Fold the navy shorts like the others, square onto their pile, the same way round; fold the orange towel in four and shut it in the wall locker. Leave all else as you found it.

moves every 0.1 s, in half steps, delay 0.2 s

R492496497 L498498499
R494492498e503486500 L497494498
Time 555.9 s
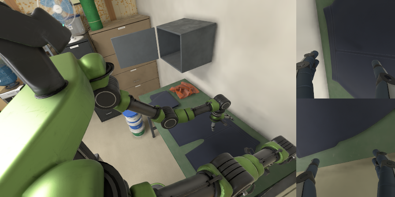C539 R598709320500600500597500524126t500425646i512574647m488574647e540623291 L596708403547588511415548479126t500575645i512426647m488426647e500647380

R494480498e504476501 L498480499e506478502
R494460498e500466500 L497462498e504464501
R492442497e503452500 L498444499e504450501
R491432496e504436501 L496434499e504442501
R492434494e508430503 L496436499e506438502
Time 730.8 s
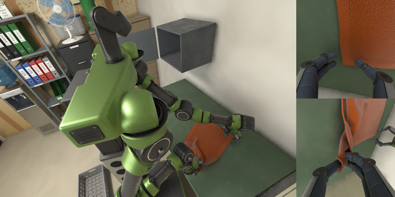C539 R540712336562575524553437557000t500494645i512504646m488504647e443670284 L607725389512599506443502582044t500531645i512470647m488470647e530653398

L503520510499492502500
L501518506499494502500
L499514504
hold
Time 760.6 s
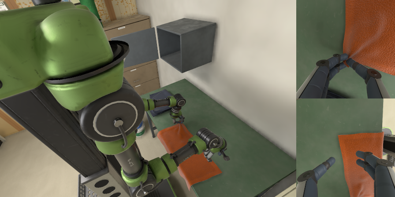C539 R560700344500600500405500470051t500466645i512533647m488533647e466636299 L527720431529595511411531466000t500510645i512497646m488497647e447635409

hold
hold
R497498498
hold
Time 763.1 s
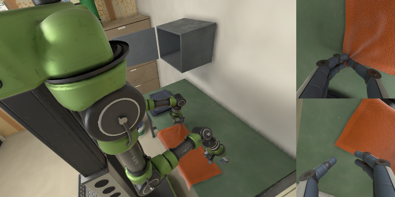C539 R561705342511599505421506560044t500469645i512529647m488530647e470637301 L527720431529595511411531466000t500510645i512497646m488497647e447635409

R502508494507546498500
R502508494510546497500
R502508494510546497500
R500508493508546499500
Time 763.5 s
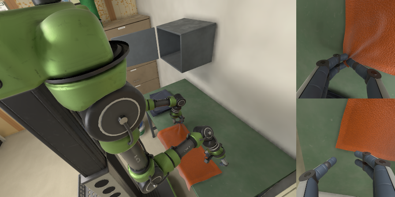C539 R562707341514599506440504580044t500469645i512529647m488530647e473637303 L527720431529595511411531466000t500510645i512497646m488497647e447635409

R500508493508546499500
R502506494508546499500
R502508494510546500500
R502508494510544500500
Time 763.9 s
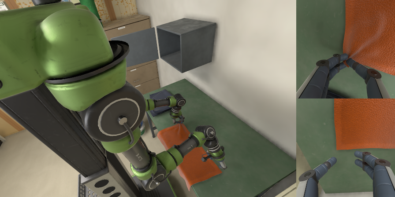C539 R562709340517598507464500593044t500469645i512529647m488530647e476636305 L527720431529595511411531466000t500510645i512497646m488497647e447635409

R502508494509544501500
R502508494508544503500
R502508494509546504500
R502508494508546506500
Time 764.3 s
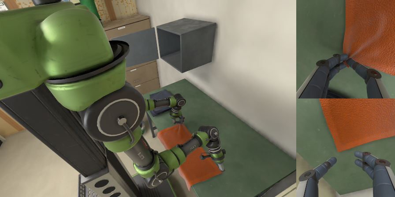C539 R563710339519598507493494600044t500469645i512529647m488530647e480636307 L527720431529595511411531466000t500510645i512497646m488497647e447635409

R504508495508546506500
R501510496507546508500
R501512496506546505500
R501514496505544506500
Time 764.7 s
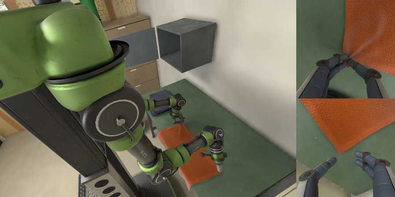C539 R564712338518598507520489597044t500469645i512529647m488530647e484635309 L527720431529595511411531466000t500510645i512497646m488497647e447635409

R502516494506544505500
R502516494508546506500
R501516496508546506500
R502516497505546506500
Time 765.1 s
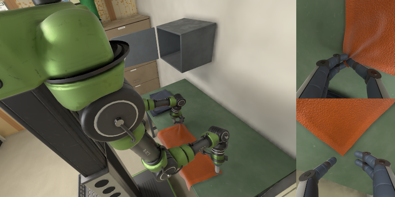C539 R564715338516598506542487590044t500469645i512529647m488530647e488635311 L527720431529595511411531466000t500510645i512497646m488497647e447635409

R500518497505546506500
R500518497505546506500
R500518497506546505500
R501516498505546506500
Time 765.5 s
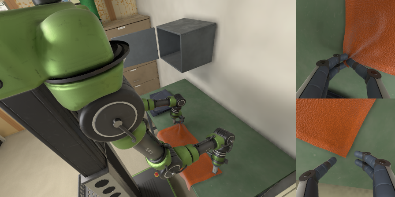C539 R564718337515599505565486574044t500469645i512529647m488530647e493633312 L527720431529595511411531466000t500510645i512497646m488497647e447635409

R500516497505544506500 L498498499
R500516497504542508500
R498518499501538508500
R500518500500532510500
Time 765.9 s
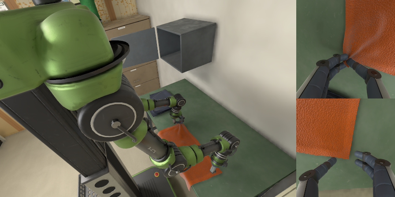C539 R565721337512599505583487554044t500469645i512529647m488530647e497632313 L527720431529595511411531466000t500510645i512497646m488497647e447635409

R500518500499524509500
R500518500499514509500
R500518500499506509500
R498520499497502508500
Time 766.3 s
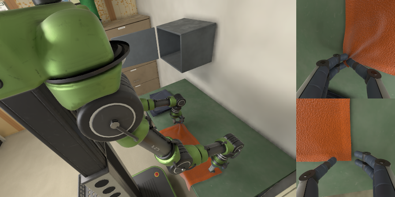C539 R565725337507600503592492537044t500469645i512529647m488530647e504630314 L527720430529595511411531466000t500510645i512497646m488497647e447635409

R500518500497500508500
R498520499497500508500
R498516499497500508500
R498512499
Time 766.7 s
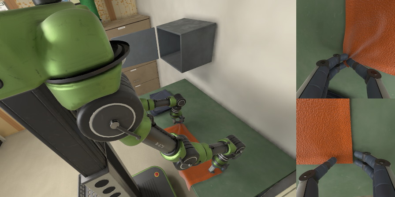C539 R565728337502600501593498537044t500469645i512529647m488530647e511626317 L527720430529595511411531466000t500510645i512497646m488497647e447635409

hold
hold
hold
Rt500499501
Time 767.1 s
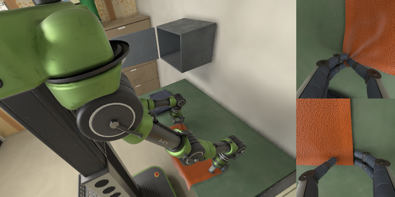C539 R565729337500600500593500537043t500469645i512529647m488530647e515624318 L527720431529595511411531466000t500510645i512497646m488497647e447635409

hold
R496502499t500504501i500495500m500494500
R494502498
R491504496t500505500i500495500
R491504496t500505500i500495500m500494500
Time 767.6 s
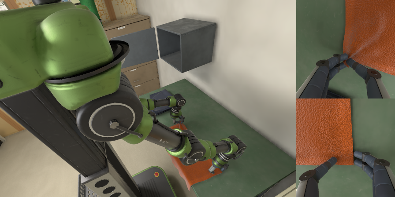C539 R565729337499600500593501537040t500470646i512527647m488527647e515624318 L527720431529595511411531466000t500510645i512497646m488497647e447635409

R489504495t500505500i500495500m500494500
R488504496t500505500i500495500m500494500
R488504496t500505500i500494500m500494500
R490504497t500504501i500494500m500494500
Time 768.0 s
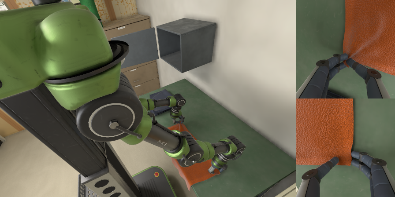C539 R563729336500600500593501537029t500475645i512522647m488520647e513625318 L527720430529595511411531466000t500510645i512497646m488497647e447635409

R491504496t500504501i500494500m500494500
R489504495t500504501i500494500m500494500
R488504496t500505500i500494500m500494500
R488504496t500505500i500494500m500494500
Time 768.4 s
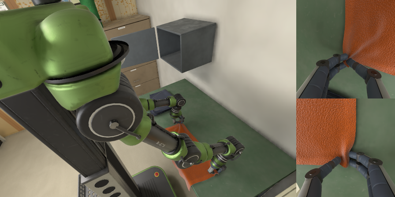C539 R562729336500600500593500537017t500481645i512515647m488514647e511626317 L527720430529595511411531466000t500510645i512497646m488497647e447635409

R491504496t500505500i500494499m500494499
Rt500504500i500494499m500493499
Rt500499500i500494499m500493499
Ri500494500m500494500
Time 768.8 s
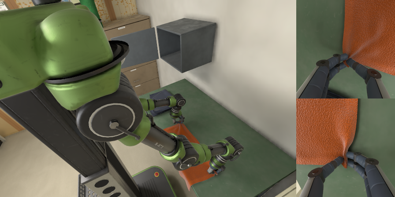C539 R561729335500600500593500537006t500486645i512509647m488508647e509627316 L527720430529595511411531466000t500510645i512497646m488497647e447635409

Rm500494499
Ri500494499
Rt500505498i500495497m500494497
Rt500515494i500488494m500487493
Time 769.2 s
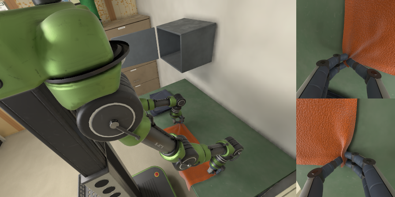C539 R561729335500600500593500537003t500485645i512505647m488504648e509628316 L527720431529595511411531466000t500510645i512497646m488497647e447635409

Rt500523489i500482490m500480489
Rt500525487i500481489m500479488
Rt500523488m500480489
hold
hold
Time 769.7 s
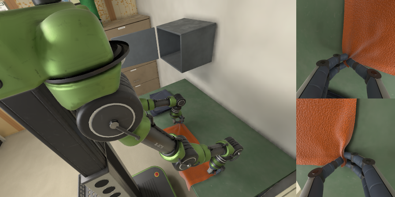C539 R561730335500600500593500537000t500488644i512503646m488502646e508628316 L527720430529595511411531466000t500510645i512497646m488497647e447635409

R497496500502500497500
R496492502502500494500
R498482503505500489500 L499500502
R500476507506500485500 L499500504
R501472508507500483500
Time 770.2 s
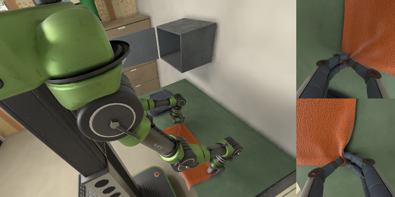C539 R561729335502600501593498536000t500488644i512503646m488502646e507628315 L527720430529595511411531466000t500510645i512497646m488497647e447635409

R503474510506500482500 L501500506
R506478509506500482500 L501500506
R507484510507500483500 L505500506
R512488511506500485500 L505500506
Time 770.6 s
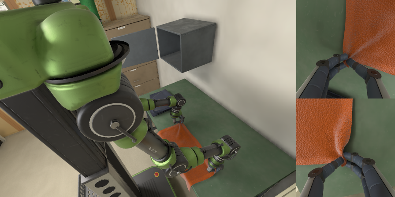C539 R562724337513599505592486536000t500488644i512503646m488502646e497632312 L528721431529595511411531466000t500510645i512497646m488497647e448635409

R512490511506500485500 L507500508
R515490513505500486500 L507502508
R516490512505500486500 L510502507
R518492513505500489500 L511500508
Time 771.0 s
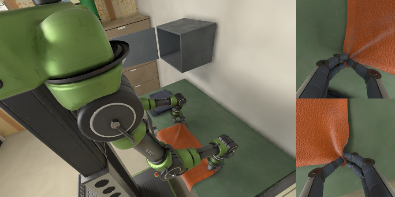C539 R564723339521597508591477535000t500488643i512503646m488502646e493634310 L529721433529595511411531466000t500510645i512497646m488497647e450634410

R519494511505500489500 L513500509
R517496510504500491500 L510500507
R512498507 L508500506
R506498505
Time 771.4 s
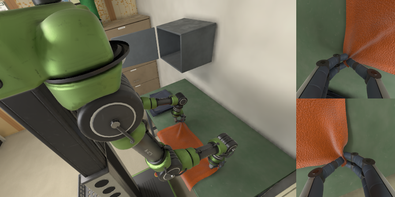C539 R568722341527596511589470535000t500488643i512503646m488502646e493634310 L531721434529595511411531466000t500510645i512497646m488497647e452634411

hold
hold
hold
R498500499
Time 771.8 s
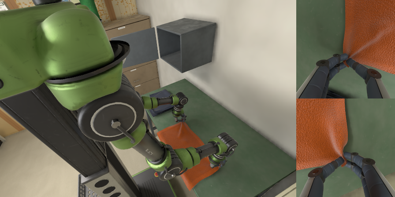C539 R569721342529595511589469535000t500488643i512503646m488502646e493634311 L532721435529595511411531466000t500510645i512497646m488497647e453634411

hold
L497498498
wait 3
R497496498 L496496499
R492494497500500497500 L493494500501500498500
R488488493501500496500 L488488496502498497500
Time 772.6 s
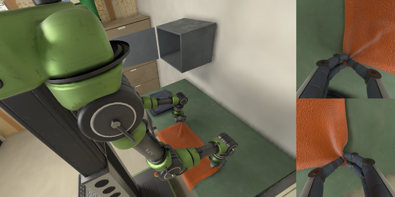C539 R569722342529595511589469535000t500488643i512503646m488502646e493634311 L532721435529595511411531466000t500510645i512497646m488497647e453634411

R481482491 L484482495
R477476488502500494500 L476476492502500494500
R472472484503500492500 L470472490503500492500
R469470482504500491500 L465468490504500491500
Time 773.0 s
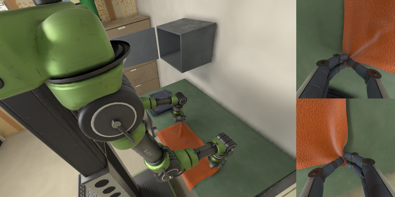C539 R567720341530595512588468534000t500488643i512503646m488502646e490634309 L530720434530595512412532465000t500510645i512497646m488497647e450634410

R466470482504500491500 L464468488504500491500
R464470481504500491500 L464468488504500491500
R463470483504500491500 L462470487503500490500
R463470483503500490500 L461468486503500490500
